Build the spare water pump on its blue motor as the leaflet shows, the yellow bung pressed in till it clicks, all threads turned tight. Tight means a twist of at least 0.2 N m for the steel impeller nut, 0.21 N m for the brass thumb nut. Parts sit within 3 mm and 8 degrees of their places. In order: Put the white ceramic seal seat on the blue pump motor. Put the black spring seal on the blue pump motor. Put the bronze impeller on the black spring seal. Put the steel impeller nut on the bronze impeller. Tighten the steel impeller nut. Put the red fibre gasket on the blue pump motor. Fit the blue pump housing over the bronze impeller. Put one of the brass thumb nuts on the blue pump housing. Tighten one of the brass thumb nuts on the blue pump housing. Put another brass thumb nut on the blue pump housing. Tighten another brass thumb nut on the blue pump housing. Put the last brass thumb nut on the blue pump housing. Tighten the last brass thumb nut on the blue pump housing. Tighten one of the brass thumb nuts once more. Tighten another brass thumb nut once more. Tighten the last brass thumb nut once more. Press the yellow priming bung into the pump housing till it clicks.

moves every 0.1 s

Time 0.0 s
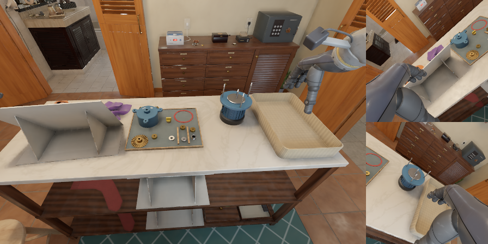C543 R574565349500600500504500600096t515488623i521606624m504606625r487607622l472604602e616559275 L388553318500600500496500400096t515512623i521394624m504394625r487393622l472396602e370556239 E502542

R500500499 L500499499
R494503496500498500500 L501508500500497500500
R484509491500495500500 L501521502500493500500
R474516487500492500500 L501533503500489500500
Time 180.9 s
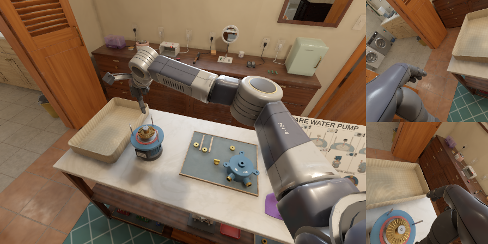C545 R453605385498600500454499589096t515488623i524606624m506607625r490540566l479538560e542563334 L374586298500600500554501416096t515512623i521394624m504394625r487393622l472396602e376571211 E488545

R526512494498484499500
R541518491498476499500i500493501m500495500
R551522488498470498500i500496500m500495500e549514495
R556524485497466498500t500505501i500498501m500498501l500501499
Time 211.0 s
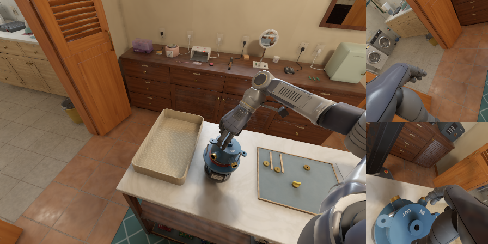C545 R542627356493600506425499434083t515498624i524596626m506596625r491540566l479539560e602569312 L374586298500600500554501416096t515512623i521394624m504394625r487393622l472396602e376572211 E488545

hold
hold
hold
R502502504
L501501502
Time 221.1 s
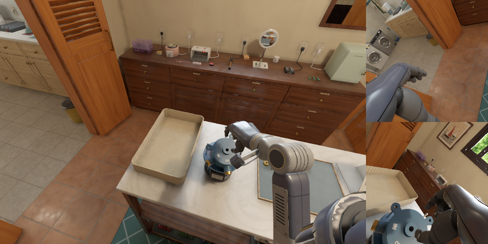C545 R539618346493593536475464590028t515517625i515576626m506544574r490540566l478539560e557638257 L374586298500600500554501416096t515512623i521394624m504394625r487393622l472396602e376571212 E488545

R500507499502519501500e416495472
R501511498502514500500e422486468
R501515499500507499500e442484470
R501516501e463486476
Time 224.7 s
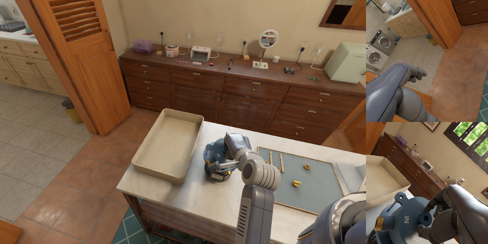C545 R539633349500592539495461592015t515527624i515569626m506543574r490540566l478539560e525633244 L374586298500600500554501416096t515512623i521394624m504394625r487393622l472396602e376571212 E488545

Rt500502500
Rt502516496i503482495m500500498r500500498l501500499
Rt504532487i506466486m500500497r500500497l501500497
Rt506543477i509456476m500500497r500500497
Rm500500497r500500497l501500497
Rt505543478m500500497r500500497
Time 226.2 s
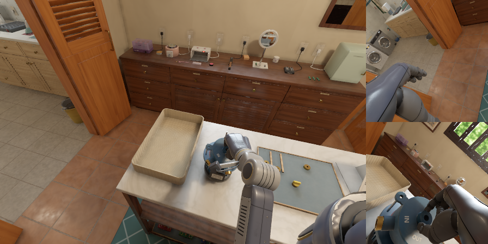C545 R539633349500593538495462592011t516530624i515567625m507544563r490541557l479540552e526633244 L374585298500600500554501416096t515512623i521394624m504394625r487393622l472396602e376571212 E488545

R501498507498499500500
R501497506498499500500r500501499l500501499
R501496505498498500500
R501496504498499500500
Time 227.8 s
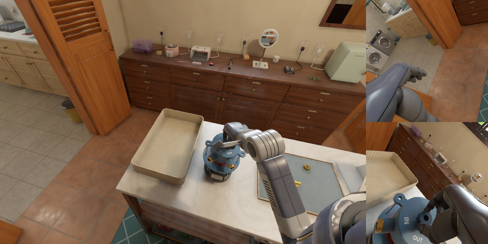C545 R539628353499598519487481597011t515530624i515567625m507545563r490542556l478541551e575633268 L374586298500600500554501416096t515512623i521394624m504394625r487393622l472396602e375571211 E488545

R501495508493498500500e521487530
R502495508493498500500e517487528
R502497508492497500500e515486527
R502497508493497500500e511486525
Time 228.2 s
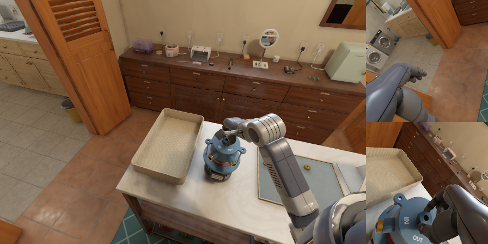C545 R539626356498600508484492598011t515530624i515567625m507545563r490542556l478541551e582627279 L374585298500600500554501416096t515512623i521394624m504394625r487393622l472396602e376571211 E488545

R501497506495498500500e506491518
Re503495510
hold
hold
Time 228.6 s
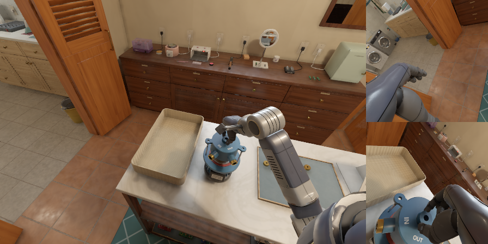C545 R539626357498600504482496598011t515530624i515567625m507545563r490542556l478541551e583626282 L374586298500600500554500416096t515512623i521394624m504394625r487393622l472396602e376571211 E488545

hold
hold
hold
R502499501
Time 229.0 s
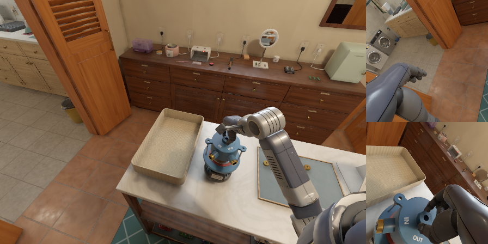C545 R539626357498600504482496598011t515530624i515567625m507545563r490542556l478541551e583626282 L374586298500600500554501416096t515512623i521394624m504394625r487393622l472396602e376571211 E488545

hold
hold
R501501502498501500500
R501504502497502501500
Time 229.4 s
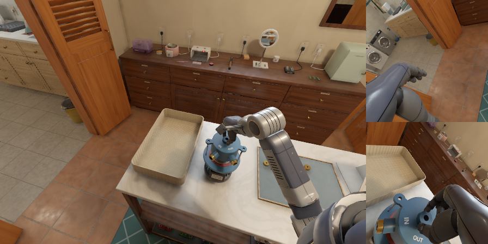C545 R539627357498600503483497598011t515530624i515567625m507545563r490542556l478541551e583626282 L374586298500600500554501416096t515512623i521394624m504394625r487393622l472396602e376571211 E488545

R501505503
R501505503
R501504502499500500500
R500502501
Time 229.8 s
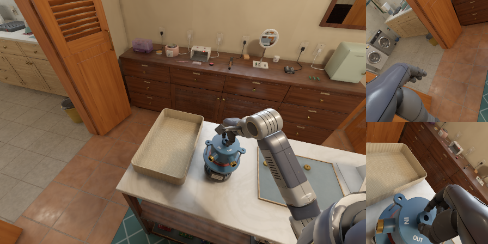C545 R539630357498600501484499599011t515530624i515567625m507545563r490542556l478541551e583627281 L374586298500600500554500416096t515512623i521394624m504394625r487393622l472396602e376571211 E488545

R500501501
R501501501
R501501502
R501501502e501500502
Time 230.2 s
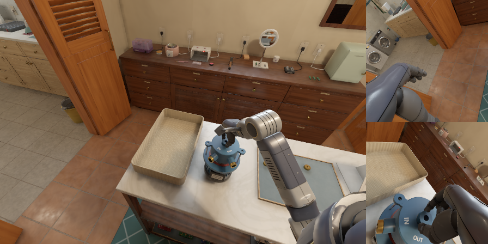C545 R539631357497600501484499599011t515530624i515567625m507545563r490542556l478541551e582627281 L374586298500600500554501416096t515512623i521394624m504394625r487393622l472396602e376571211 E488545

Re501499501
R501499501
hold
hold
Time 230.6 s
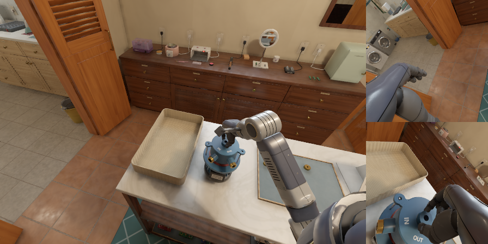C545 R539631357497600501484499599011t515530624i515567625m507545563r490542556l478541551e582627280 L374586298500600500554501416096t515512623i521394624m504394625r487393622l472396602e376571211 E488545

hold
hold
R500498501
hold
hold
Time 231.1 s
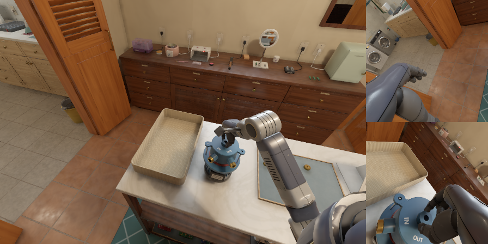C545 R539631357497600501484499599011t515530624i515567625m507545563r490542556l478541551e582627280 L374586298500600500554501416096t515512623i521394624m504394625r487393622l472396602e376571211 E488545

hold
R501502502499500501500t508542478r500501500
R501505502
R501505502500500501500
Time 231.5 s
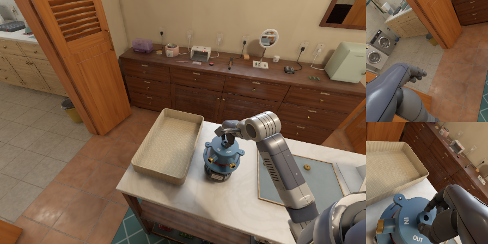C545 R539632357497600500484499599011t515530624i515567625m507545563r490543556l478541551e581628280 L374586298500600500554501416096t515512623i521394624m504394625r487393622l472396602e376571211 E488545

R501504502500500501500
R501504501
R501504501e500502498
R501503501e501502498
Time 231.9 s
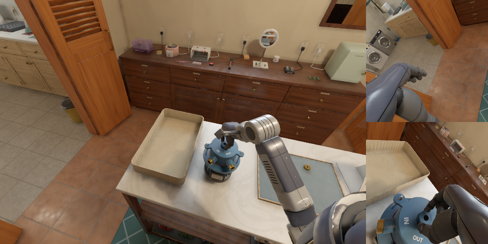C545 R539635357496600500484499599011t516530624i515567625m507545563r490543556l478541551e580629277 L374586298500600500554501416096t515512623i521394624m504394625r487393622l472396602e376571211 E488545

R501502501e499501499
R501502502e498502500
R500503502e499503499
R500503501e499502500
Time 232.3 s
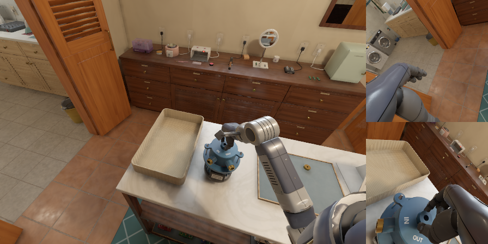C545 R539636357496600501484498599011t516530624i515567625m507545563r490543556l478541551e580629277 L374586298500600500554501416096t515512623i521394624m504394625r487393622l472396602e376571211 E488545

Re499501499
hold
hold
R502499502500500500500
hold
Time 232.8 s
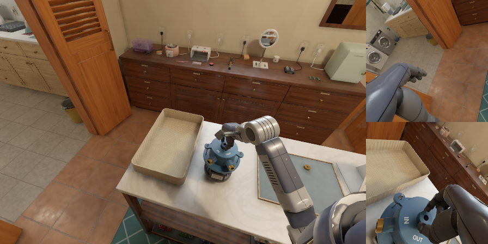C545 R539636357496600501484499599011t516530624i515567625m507545563r490543556l478541551e580629277 L374586298500600500554501416096t515512623i521394624m504394625r487393622l472396602e376571212 E488545

R501499502
hold
R502498501
hold
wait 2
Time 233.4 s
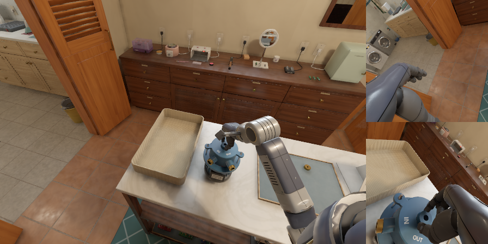C545 R539636357496600501484499599011t516530624i515567625m507545563r490543556l478541551e580629276 L374585298500600500554500416096t515512623i521394624m504394625r487393622l472396602e376571211 E488545

Rt506541479i508458477
R501502502t502521493i503478493
Rt501500500i500501500
Rt500499500i500502500
Rt500498500i500503500
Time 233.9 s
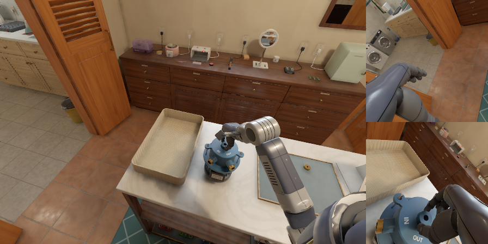C545 R539635357496600501484498599014t515528624i515569626m507545563r490543556l478541551e580629277 L374586298500600500554501416096t515512623i521394624m504394625r487393622l472396602e376571212 E488545

Rt500497500i500503500
Rt500489500i500508500m500499503r500499502l500499501
Rm500499506r500497504l500499503
Rt500493500i500502500m500500507r500498506l501498506
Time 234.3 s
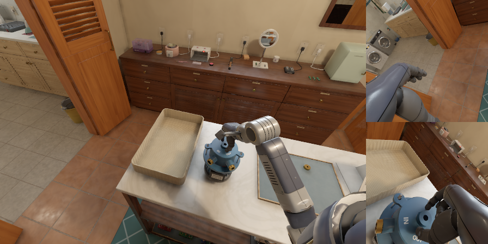C545 R539636357496600501484498599026t515519624i515576626m507544566r490541558l478540552e580629277 L374586298500600500554501416096t515512623i521394624m504394625r487393622l472396602e376571212 E488545

Rt500498500i500499500m500500506r500499504
Rm500500505
R500499502t500501500m500500504r500500502l500500503
R500494502499499501500r500500502l500500502
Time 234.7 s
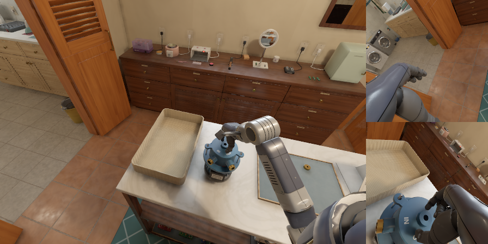C545 R539635357496600501484498599028t515517624i515576626m507544573r490540563l479539557e580629278 L374585298500600500554501416096t515512623i521394624m504394625r487393622l472396602e376571212 E488545

R500483502r500500502
R500470502r500500502l501500501
R501463502r500500502
R501460502l500500501
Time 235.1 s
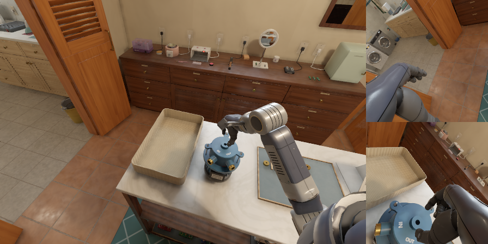C545 R539623357495600500483499599027t515518624i515576626m507544574r490540565l479539559e585624286 L374585298500600500554501416096t515512623i521394624m504394625r487393622l472396602e376571212 E488545

R501460502e512471537
R501461503e511469537
R501467503e506472532
R501476502e506474525
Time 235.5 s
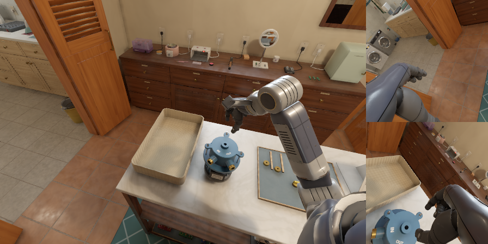C545 R539605357495600500483499599027t515518624i515576626m507544574r490540566l478539560e589613299 L374585298500600500554501416096t515512623i521394624m504394625r487393622l472396602e376571212 E488545

R501486502e506479517
hold
hold
hold
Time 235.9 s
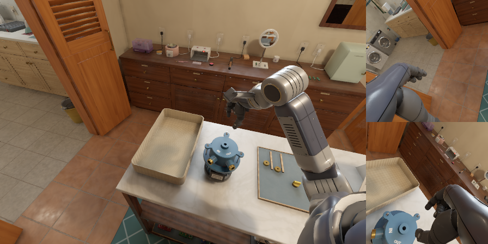C545 R539601357495600500483499599027t515518624i515576626m507544574r490540566l478539560e591609301 L374585298500600500554501416096t515512623i521394624m504394625r487393622l472396602e376571212 E488545

hold
hold
R501502504
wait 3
Rt500499500i500502500m500500501
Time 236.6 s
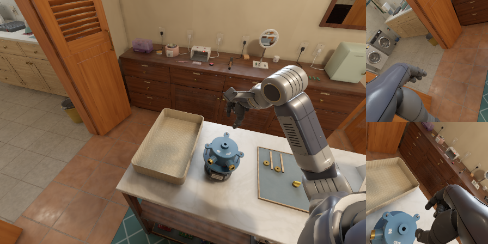C545 R539601358495600500483499599027t515518624i515576626m507544574r490540566l478539560e591609301 L374585298500600500554501416096t515512623i521394624m504394625r487393622l472396602e376571212 E488545

Rt500492501i501510501m499501513
Rt500481501i504520501m498516537
Rt500475499i507525499m499546547
Rt500479497i506516498m501559533
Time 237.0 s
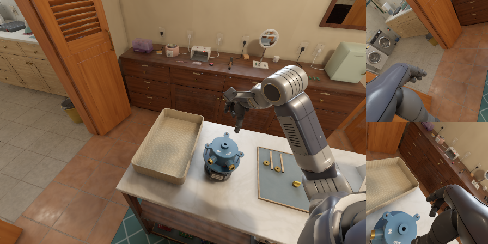C545 R539601358495600500483499599076t515496625i521601626m505574621r490540566l478539560e591609301 L374585298500600500554501416096t515512623i521394624m504394625r487393622l472396602e376571212 E488545

Ri504509498m502538512
Rm501521500
Rt500498500
Ri501502499
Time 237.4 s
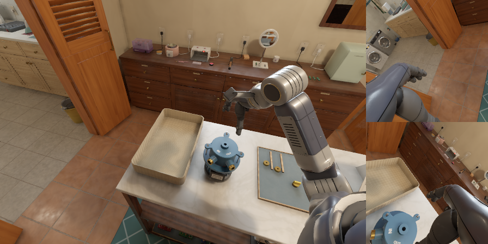C545 R539601358495600500483499599096t515488623i523605625m506606625r490540566l478539560e591609301 L374585298500600500554501416096t515512623i521394624m504394625r487393622l472396602e376571212 E488545

R501504502 L501503502
R501509502e498501507 L501508502e506513487
R501516502e499509508 L501515503e506521487
R501523502e498515507 L501522503e506527487
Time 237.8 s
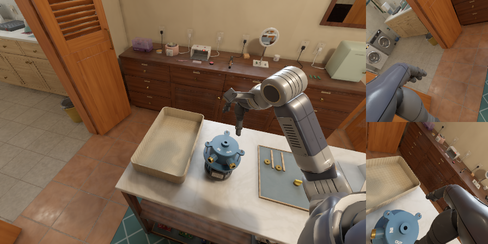C545 R539602358495600500483499599096t515488623i524602626m506607625r490540566l478539560e591608301 L374586298500600501554501416096t515512623i521394624m504394625r487393622l472396602e376570212 E488545

R501528502e497519504 L501527503e507531487
R501527502e497518504 L502527502e507530486
R501522502e498515507 L502522502e506527487
R501521502e498514508 L501520502e506526488
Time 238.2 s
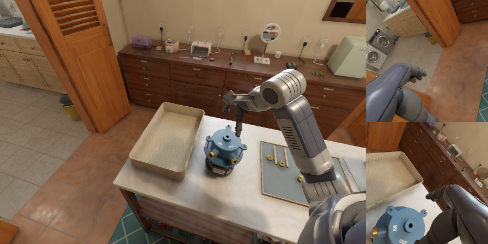C545 R539603358495600500483499599096t515488623i524602626m506607625r490540566l478539560e591609300 L374587298500600500554501416096t515512623i521394624m504394625r487393622l472396602e376571211 E488545

R501522502e498514508 L501520502e506526488
R501522502e499514508 L501521502e506525488
R501521502e499514509 L501520502e505525488
R501517502e499511512 L501516503e504523489
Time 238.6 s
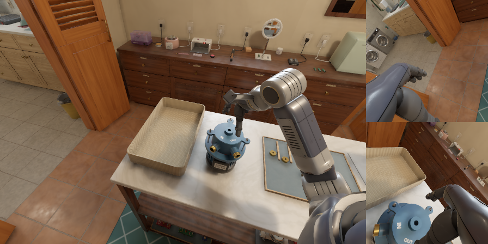C545 R539602357495600500483499599096t515488623i524602626m506607625r490540566l478539560e591609300 L373586298500600500554501416096t515512623i521394624m504394625r487393622l472396602e376571211 E488545

R501509502e499504511 L501509503
hold
hold
hold
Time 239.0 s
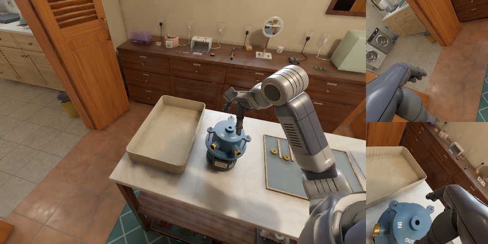C545 R539601357495600500483499599096t515488623i524602626m506607625r490540566l478539560e591609301 L373585298500600500554501416096t515512623i521394624m504394625r487393622l472396602e375571211 E488545

hold
R508495503500502500500t500501500i500501499m500498500e506486508
R518491504500504499500t500509501i500493499m500489500e511483506
R533506504500506499500t500513501i500491499m500487500e511497490 L502501502
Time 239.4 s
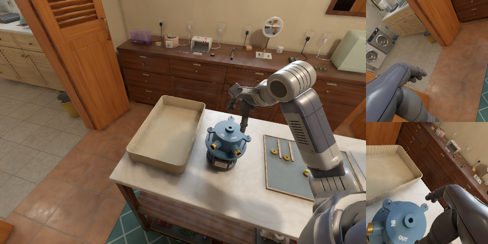C545 R544599358496600501487499599089t515494624i523596626m506599625r490540566l478539560e594606301 L373585298500600500554500416096t515512623i521394624m504394625r487393622l472396602e376571211 E488545

R545524505499507499500t500515501i500492499m500487500e509513474
R550534505499508499500t500513500i500490499m500488500e506519467
R550537506500509499500t500513500i500487500m500488500e502520466
R549537506500509499500t500513500i500487500m500488500e499519467
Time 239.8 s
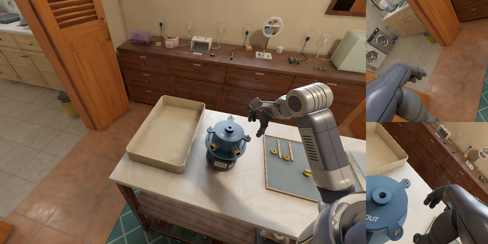C545 R566613360497600500500500600057t515511624i523582625m506583625r490540566l478539560e596615286 L373585298500600500554501416096t515512623i521394624m504394625r487393622l472396602e375571211 E488545

R549537506500509499500t500506500i500498500e496517470
R549537505500509499500t500504500i500499500m500499500r500500499l501500499e494515472
R549537505500508498500t499500500i500497500m500498500r500500501l501500500
R547537505500508498500t500503500m500496500r500500501
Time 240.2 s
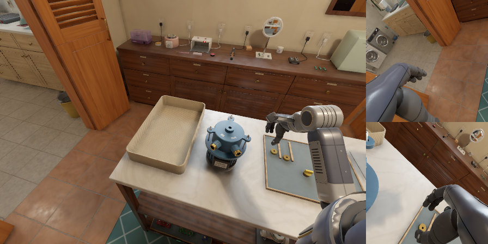C545 R587628361499600500513500599047t515516624i523577625m506578625r490540566l479539560e594621274 L373585298500600500554501416096t515512623i521394624m504394625r487393622l472396602e375571211 E488545

R543536505500507499500t500503500i500496500
R534533505500506499500t501507499r500500499l500500499
R524530504500505499500t500501500l499500500
R513526503t500505500i500497500m500497500l500500499
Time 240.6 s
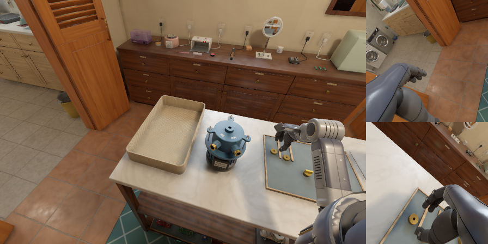C545 R600642362500600500521500598039t515521624i523575625m506574625r490540566l478539559e590625270 L373585298500600500554501416096t515512623i521394624m504394625r487393622l472396602e375571211 E488545

R506521502t500498500i500499500m500499500l500500501e493506489
R503513502r500500501
Rm500501500
hold
hold
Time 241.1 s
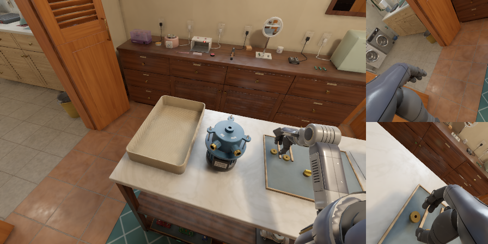C545 R601646362500600500521500598040t515519624i523574625m506574625r490540566l479539560e589626268 L373585298500600500554501416096t515512623i521394624m504394625r487393622l472396602e375571211 E488545

R500510506l500500499
R499518510499500500500 L501501502
R499520510
R500518508
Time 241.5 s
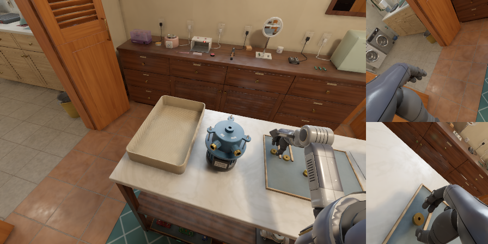C545 R600651365500600500521500598040t515519624i523574625m506574625r490540566l478539559e588626269 L373585298500600500554501416096t515512623i521394624m504394625r487393622l472396602e375571211 E488545

R501516505
R501514503
R501512502
R501509502
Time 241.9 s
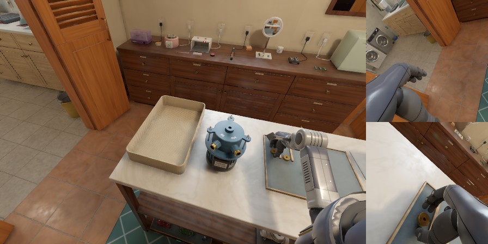C545 R600656365500600500522500598040t515519624i523574625m506574625r490540566l478539559e586627269 L373585298500600500554501416096t515512623i521394624m504394625r487393622l472396602e375571211 E488545

R501506502
hold
Rt500504500i500497500m500496500
Ri500496500
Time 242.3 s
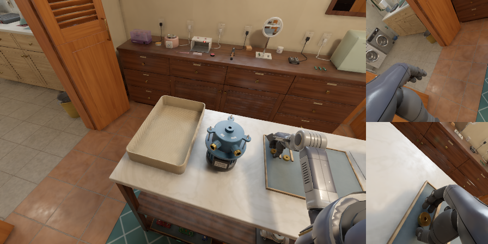C545 R600657365501600500522500598036t515521624i523573625m506572625r490540566l478539559e586628269 L373585298500600500554501416096t515512623i521394624m504394625r487393622l472396602e375571211 E488545

Rt500504500m500495500
Rt500503500i500495500m500495500
Rt500503500
Rt500503500i500495500m500495500
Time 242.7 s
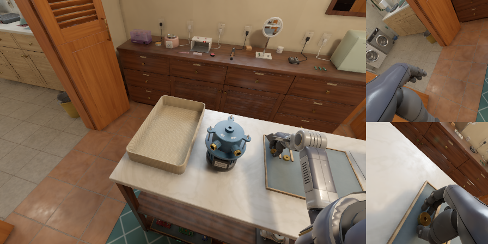C545 R600657365500600500522500598028t516525624i523568625m506566625r490540566l478539559e586628269 L373585298500600500554501416096t515512623i521394624m504394625r487393622l472396602e375571211 E488545

Rt499503500i500495500m500495500
Rt499503500i500495500m500495500
Rt500499500i500494500m500501500
Ri500494500
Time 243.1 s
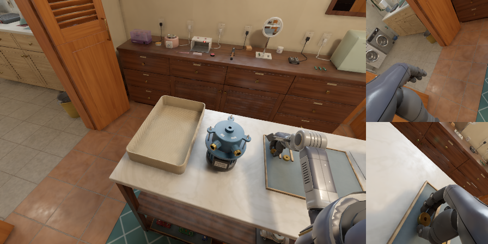C545 R600657366501600500522500598024t515525624i524563626m506564626r490540566l478539559e586628269 L373585298500600500554501416096t515512623i521394624m504394625r487393622l472396602e375571211 E488545

Rt500499500i500494500
Rt500503499i500498499m500498499r500500499
Rt500508499i499497499m500495499r500500498l501500499
Rt501512498i499496498m500494498r500500497l501500497
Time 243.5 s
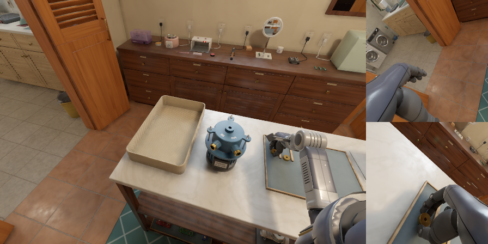C545 R600657366500600500522500598021t515526624i524561626m506563625r490540565l479539559e586628269 L373585298500600500554501416096t515512623i521394624m504394625r487393622l472396602e375571211 E488545

R501503501t501512498i499494498r500500497
R501499502i499493498m500494498r500500497l501500497
R501494502r500500497
R501485502r500500497l501501498
